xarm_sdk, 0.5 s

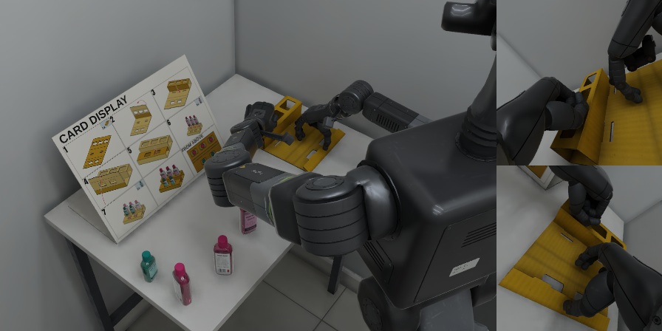R 568 -83 18, -1 -1 -100, 86 50 -1, 65, tips 15 4 124, 24 84 125, 6 85 126, -9 40 66, -21 39 60. L 657 17 36, 38 -31 -87, -71 51 -49, 0, tips 34 -68 97, 21 -43 63, 6 -40 64, -10 -37 58, -22 -37 55. Base. Camera -409 528 1074, 65 -27 -71, -39 -92 0
right.set_servo_cartesian([568.1, -82.5, 18.4, -179.2, 0.1, 120.3])
right.set_gripper_position(574)
right.move_thumb(15.0, 4.3, 123.7)
right.move_index(23.6, 83.8, 125.4)
right.move_middle(6.2, 84.6, 125.5)
right.move_ring(-9.5, 40.3, 66.1)
right.move_little(-21.4, 39.0, 59.8)
left.set_servo_cartesian([657.4, 16.7, 36.4, -150.5, -1.4, -126.5])
left.set_gripper_position(0)
left.move_thumb(33.8, -68.4, 96.9)
left.move_index(20.7, -42.5, 63.2)
left.move_middle(5.7, -39.8, 63.8)
left.move_ring(-9.9, -37.3, 58.4)
left.move_little(-21.9, -37.1, 54.5)
base.move(0.0, 0.0, 0.0)

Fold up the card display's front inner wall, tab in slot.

right.set_servo_cartesian([569.3, -82.4, 7.3, -179.7, -0.1, 120.3])
right.set_gripper_position(417)
right.move_thumb(15.6, 11.4, 124.1)
right.move_index(23.6, 82.4, 125.4)
right.move_middle(6.2, 81.9, 124.6)
right.move_ring(-9.5, 40.3, 61.0)
right.move_little(-20.4, 40.0, 55.1)
left.set_servo_cartesian([654.7, 17.0, 15.6, -151.0, 0.1, -126.5])
left.move_thumb(33.0, -53.5, 107.9)
left.move_index(19.7, -42.5, 63.2)
left.move_middle(5.7, -40.0, 64.2)
left.move_ring(-9.9, -36.7, 59.1)
left.move_little(-22.0, -37.3, 54.0)
base.move(0.1, 0.1, 0.0)
